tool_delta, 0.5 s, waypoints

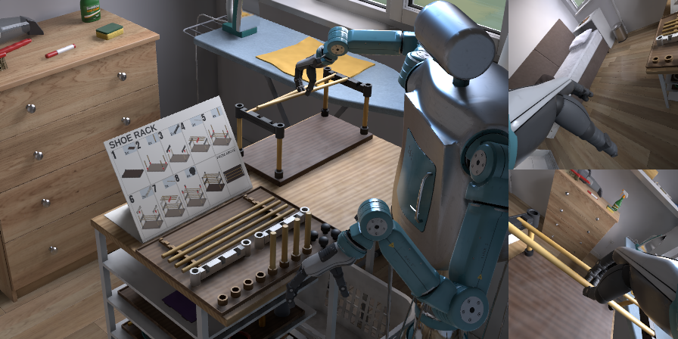R 162 1143 2359, -8 100 -7, -65 0 76, 7, tips 13 33 124, 23 55 125, 6 56 125. L 138 1127 1335, 0 100 0, 98 0 17, 96, tips 15 12 123, 21 -106 124, 4 -106 125. Base. Camera 1362, 0 52 85, 100 0 0

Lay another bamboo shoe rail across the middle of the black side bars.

R498500507500501501493t501514496i499493497m500493496 L500500500 B500500500
